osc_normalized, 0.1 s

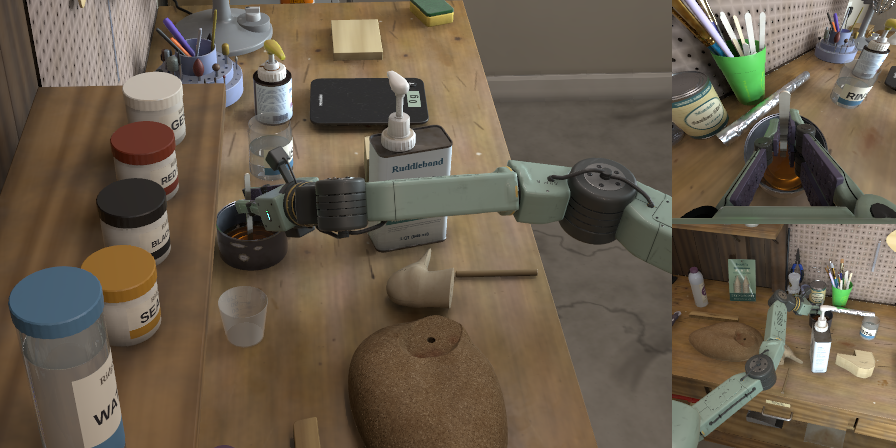R 994 -377 991, 53 -71 -47, -80 -60 1, 8. Base. Camera 952 1031 1980, -5 -80 -59, -100 7 0

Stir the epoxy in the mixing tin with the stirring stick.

[0.000, 0.000, 0.000, 0.000, 0.000, 0.000, 1.00, 0.000, 0.000, 0.000]
